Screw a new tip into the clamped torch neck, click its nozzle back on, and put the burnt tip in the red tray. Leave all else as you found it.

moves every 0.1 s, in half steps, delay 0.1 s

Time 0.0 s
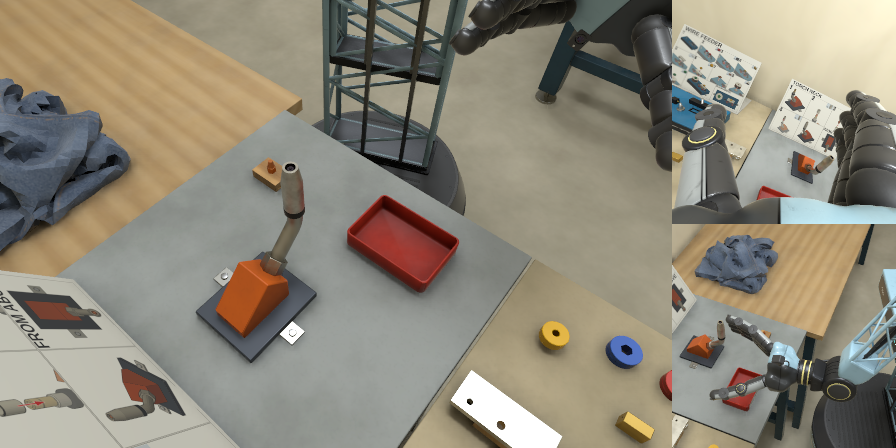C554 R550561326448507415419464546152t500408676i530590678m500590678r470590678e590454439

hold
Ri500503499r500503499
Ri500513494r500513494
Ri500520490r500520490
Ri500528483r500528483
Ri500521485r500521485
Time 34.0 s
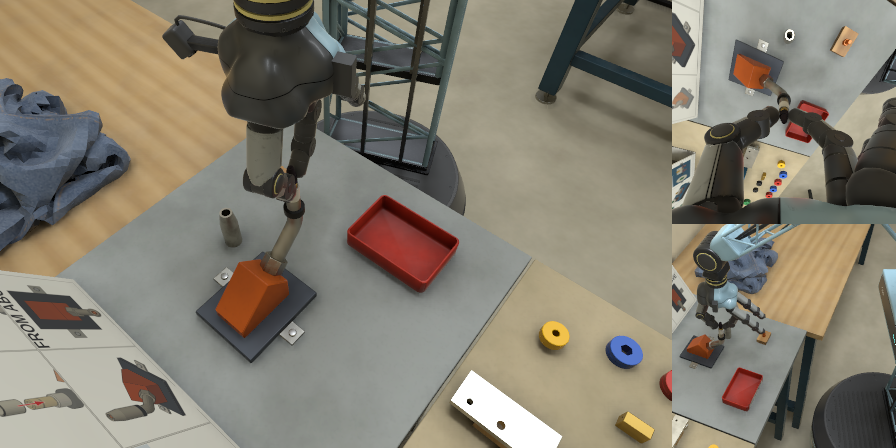C554 R490597333501600500532500595010t500482676i530624657m500516678r470625657e540454407

R500500500500456500500t500513494i500497503m500479490r500496503
R498500499500430500500t500526486i500493506m500461476r500493506
R498498499500408500500t500535479i500493506m500450463r500493506
R498498499500398500500t500533480i500492506m500451464r500492506
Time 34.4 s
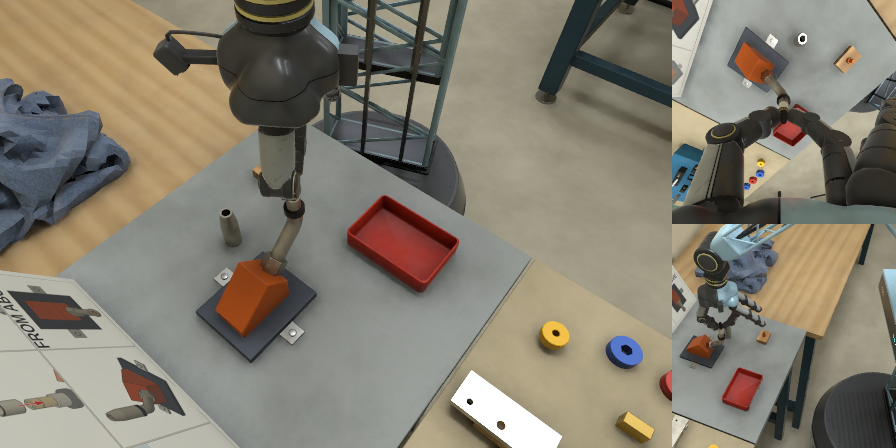C554 R490598333500600500509500600006t500483675i530623658m500513677r470623659e536452407

R500498500500396500500t500533481i500492506m500451465r500492506
R500496500498396499500i500492506r500492506
R498496499498396499500i500492505r500492505
R498498499498396499500i500492505r500492505
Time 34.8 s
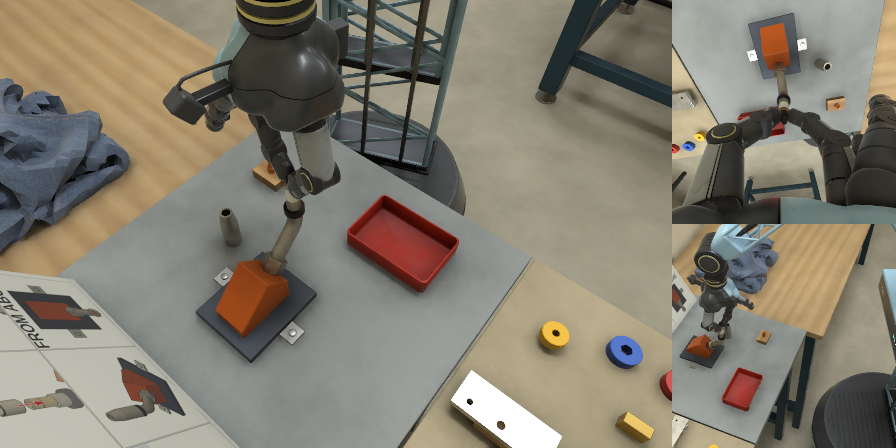C554 R490598333500600500433500575004t500485674i530612667m500513677r470612667e527450410

R500498500500394500500i500493504r500492505
R500496500501394498500i500492504r500492505
R498498499501396498500r500493504
R498498499500396497500i500494503
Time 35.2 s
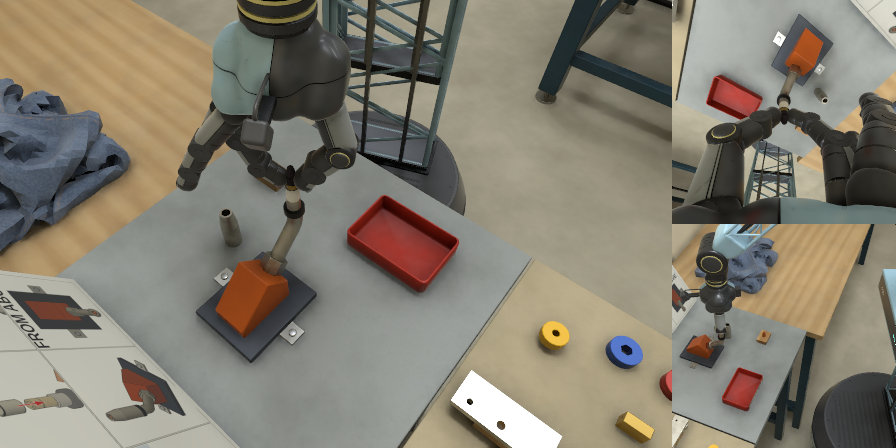C554 R490598333499600500400499508004t500485674i530603673m500513677r470603673e518448412

R500498500500396497500i500494503
R500498500501396498500
R500498500501396498500
R500498500501396498500
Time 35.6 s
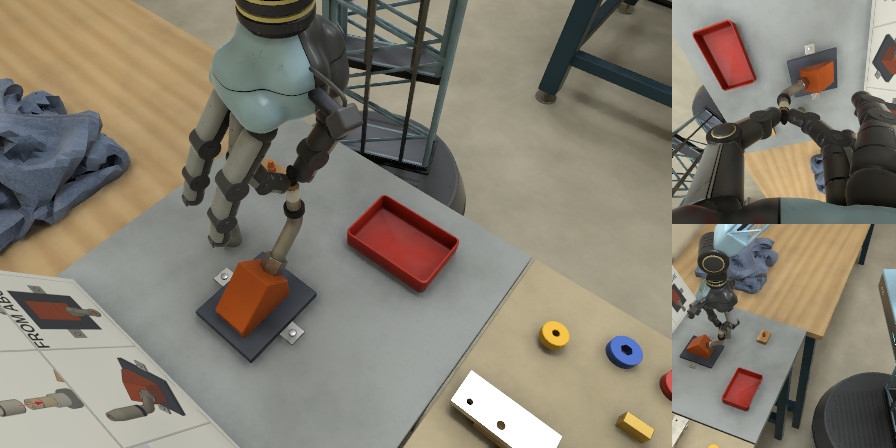C554 R490598333500600500421500438004t500485674i530596676m500513677r470598675e509447414

R500498500501396498500
R500498500501396498500e449504511
R500498500501396498500
R500498500501396498500
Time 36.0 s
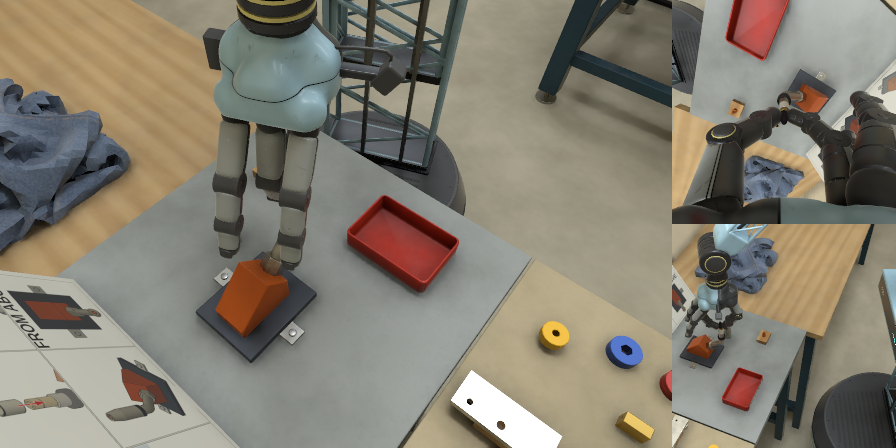C554 R489597333499600500485500401004t500485674i530595677m500513677r470598675e500448416

R500498500501396498500
R500498500501396498500
R500498500501396498500
R500498500501396498500
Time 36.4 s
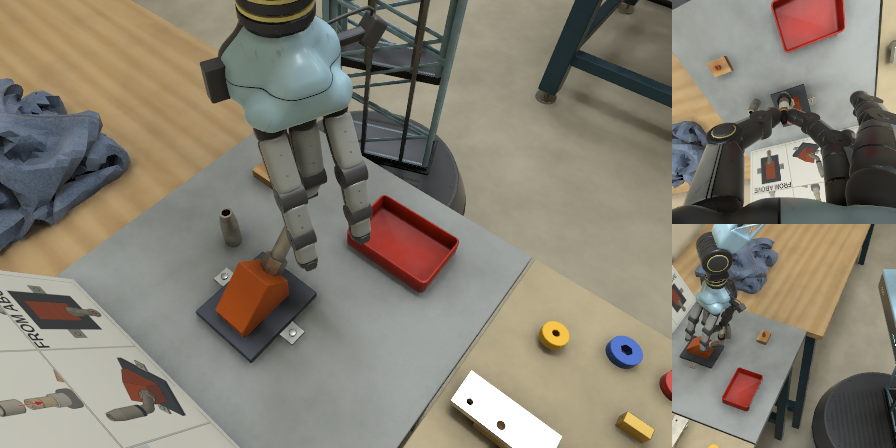C554 R489597333500600500556500417004t500485674i530595677m500513677r470598675e491449418

R500500500502396501500
R500500500502396501500
R500498500502396501500
R500500500501396498500
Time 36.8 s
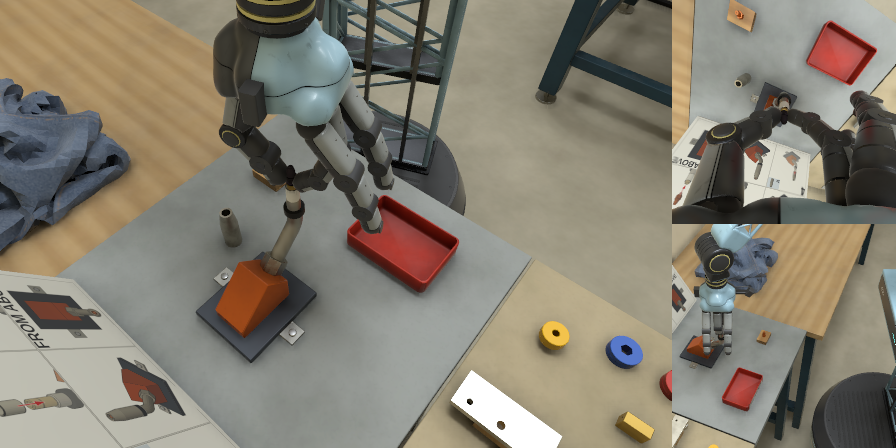C554 R489597333500600500598500478004t500485674i530595677m500513677r470598675e482451420

R500500500501414498500
R500498500500454500500
hold
hold
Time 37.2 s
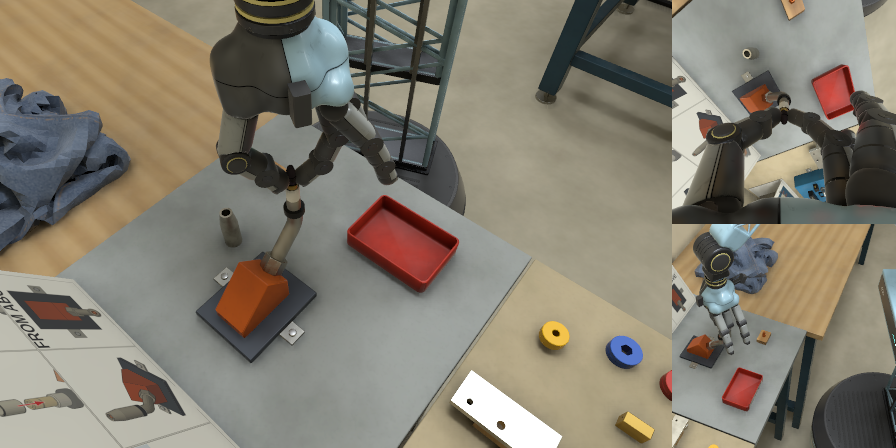C554 R489597333500600500594500535004t500485674i530595677m500513677r470598675e474454421

R500500500t500527486m500458474r500499500
R500500500500504500500t500511496m500482493
R500500500500510500500t500499500m500499500r500501500
R500500500500516500500m500501500r500501500
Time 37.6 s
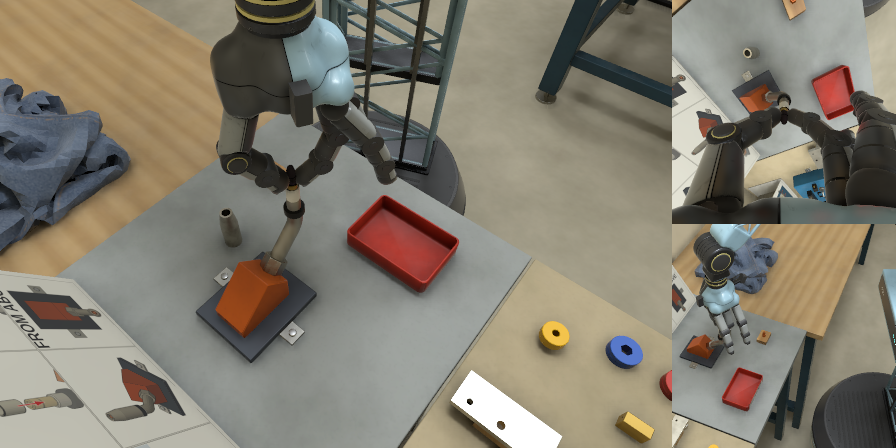C554 R490597333500600500594500534005t500485674i530595677m500513677r470597675e474454421

R500500500499528502500t500500499
R500500500499544502500t500500499m500500499
R500500500500568500500t500498499m500501499
R502500501500588500500t500496500m500502500
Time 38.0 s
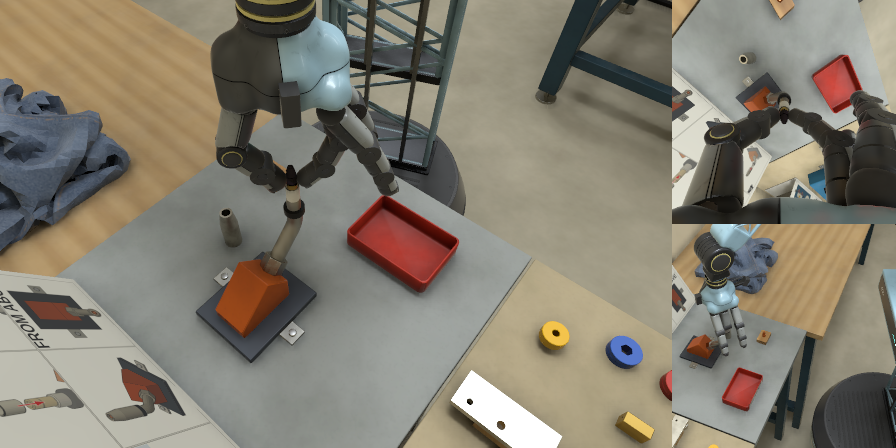C554 R489597333500600500599500515010t500483674i530595677m500516678r470599675e477453421

R499498502500600500500m500502500
R502498501500604500500
R500498500500604500500i500507497m500502500r500506497
R500500500499604502500t500499501i500517491r500514491
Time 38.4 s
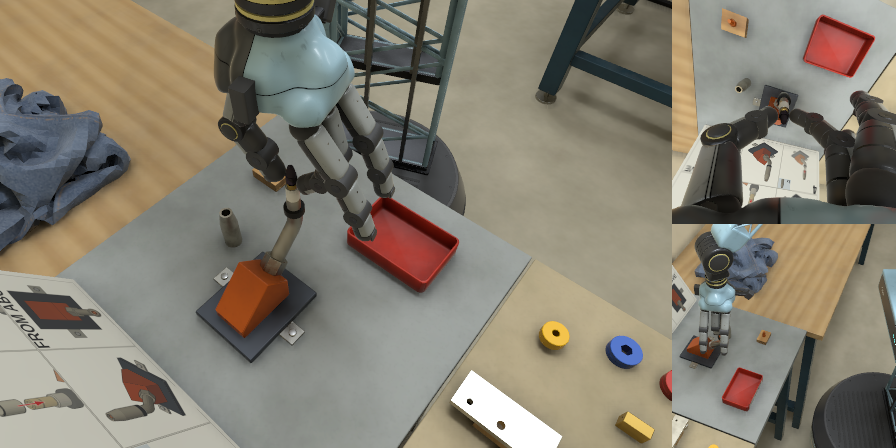C554 R490597333501600500586500449015t500479674i530595677m500518677r470599675e486450419

R499500502499604502500t500499501i500522486m500502501r500519487
R500500500500606500500t500498501i500519487m500502501r500517487e539494492
R500498500500606500500i500513490r500513490
R500498500500604500500i500508493
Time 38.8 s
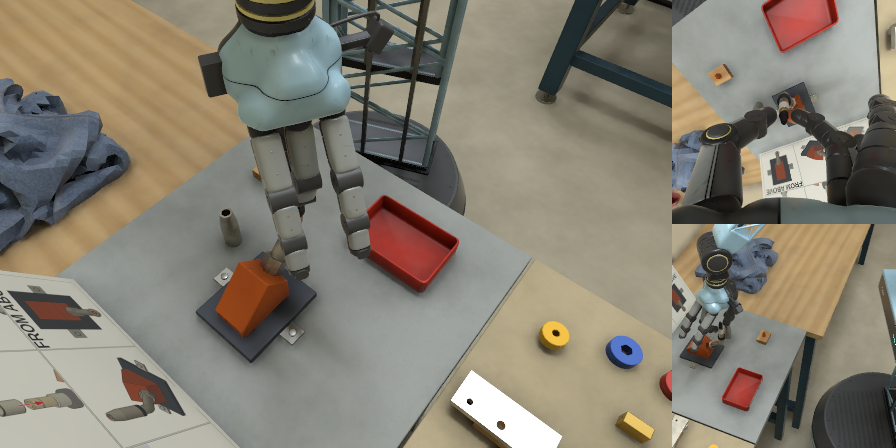C554 R490597333500600500528500404019t500478675i530616664m500520678r470616664e495448417

R502498501500604500500i500505496r500504497
R500500500500604500500
R500500500502604501500r500501499
R500500500500604503500
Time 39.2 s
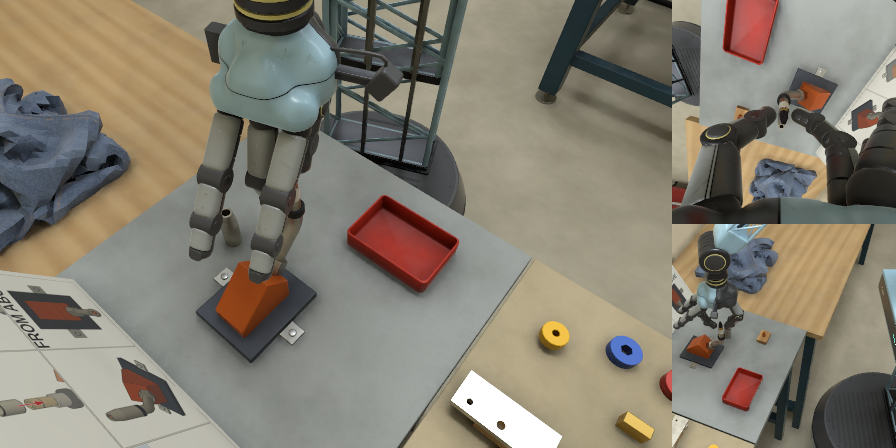C554 R490597333501600500463500407020t500477675i530624657m500520678r470624658e503447416

R502500501499604502500
R500500500499604502500
R499500502500604500500
R500500500500604500500
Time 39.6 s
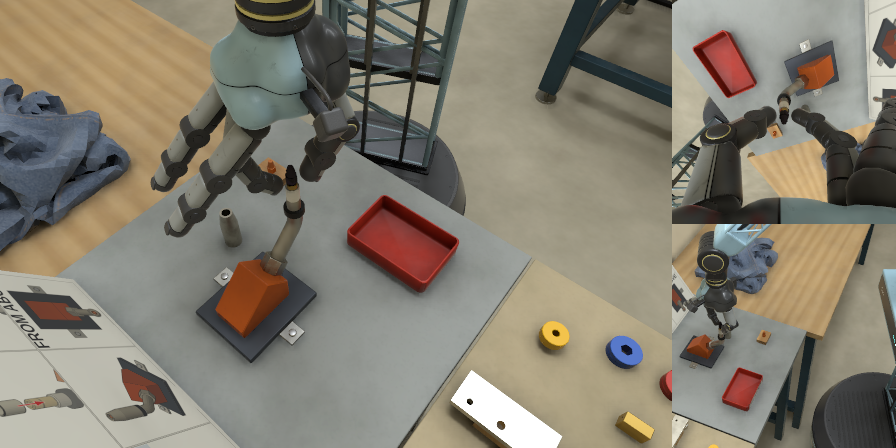C554 R489597333500600500406500466020t500477675i530625657m500520678r470625657e513447414

R500500500499604502500
R500498500499604502500
R500500500500604500500
R500500500500604500500
